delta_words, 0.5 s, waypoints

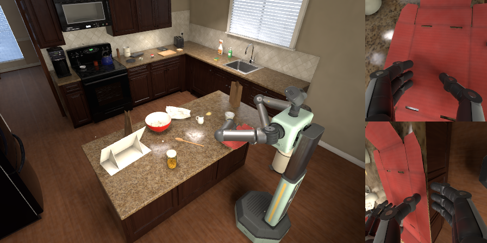R 669 1374 1581, -39 79 48, 50 61 -61, 20, tips 0 -20 145, 23 18 147, 0 18 147, -23 18 146. L 511 1361 1635, 26 84 47, 70 17 -69, 52, tips 0 35 144, 23 -34 147, 0 -34 147, -23 -34 147. Base. Camera 2303, 0 59 81, 100 0 0

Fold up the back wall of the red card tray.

R up 1 away 1 tipaway 0 close 1t500500500i500500500m500500500r500500500 L down 8 tipaway 0 open 1t500501500i500500500m500499500r500499500 B500500500
